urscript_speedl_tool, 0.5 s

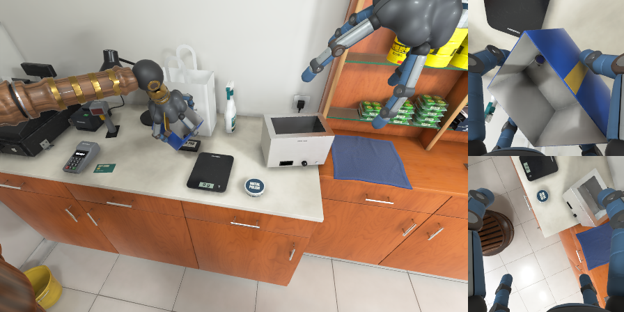R 247 211 452, -25 93 29, 95 17 26, 195, tips 0 -110 179, 109 0 179, 0 109 179, -109 0 179. L -217 529 734, 6 89 46, -57 41 -71, 135, tips 0 79 179, 77 1 179, 0 -76 179, -77 0 179. Camera 781, 0 69 72, 100 0 0

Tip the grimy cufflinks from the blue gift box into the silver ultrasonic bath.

speedl(in_tool([0.000, 0.001, 0.000, 0.00, 0.00, 0.00]), a=5) # right
rq_move(0) # right
set_thumb([0.000, 0.000, 0.000]) # right
set_index([0.000, 0.000, 0.000]) # right
set_middle([0.000, 0.000, 0.000]) # right
set_ring([0.000, 0.000, 0.000]) # right
speedl(in_tool([0.093, -0.154, -0.021, -0.01, -0.08, 0.72]), a=5) # left
rq_move(98) # left
set_thumb([0.000, 0.000, 0.000]) # left
set_index([0.000, -0.002, 0.000]) # left
set_middle([0.000, 0.000, 0.000]) # left
set_ring([0.000, 0.000, 0.000]) # left
